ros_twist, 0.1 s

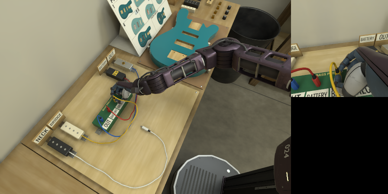R 655 -79 52, 36 61 -71, 86 -51 0, 2, tips 14 29 90, 16 49 92, 6 38 53, -8 36 47, -18 35 43. Base. Camera 414 196 656, 18 -48 -86, -93 -38 1

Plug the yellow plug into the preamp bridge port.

twist: {linear: {x: -0.002, y: 0.001, z: -0.005}, angular: {x: 0.00, y: 0.00, z: 0.00}}
gripper: {position: 0.000}
thumb: {thumb_x: 0.004, thumb_y: 0.012, thumb_z: -0.011}
index: {index_x: 0.000, index_y: 0.000, index_z: 0.000}
middle: {middle_x: 0.000, middle_y: 0.000, middle_z: 0.000}
ring: {ring_x: 0.000, ring_y: 0.000, ring_z: 0.000}
little: {little_x: 0.000, little_y: 0.000, little_z: 0.000}
cmd_vel: {linear: {x: 0.000, y: 0.000}, angular: {z: 0.00}}
